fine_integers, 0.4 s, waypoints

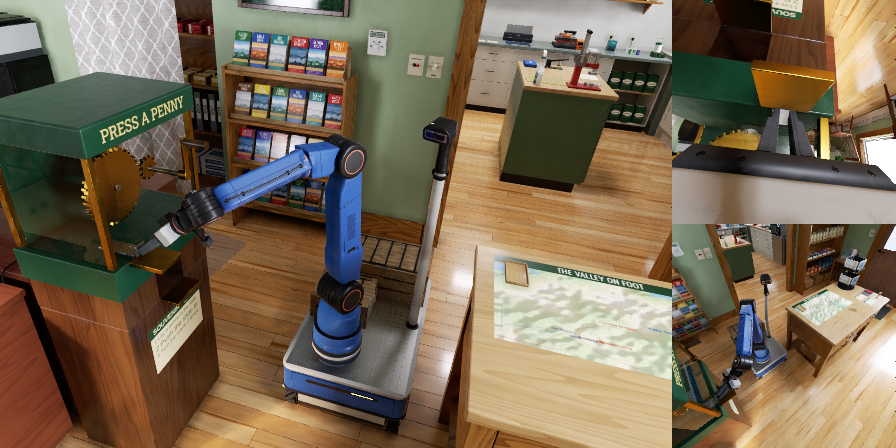R 709 -563 76, 0 -76 -65, 100 0 0, 16. Camera 1627 255 852, -83 -22 -51, -29 96 5
70949,-56340,7570,17052,17061,-7867,1623

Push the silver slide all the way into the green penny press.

70573,-54980,8228,17025,17039,-7897,1629
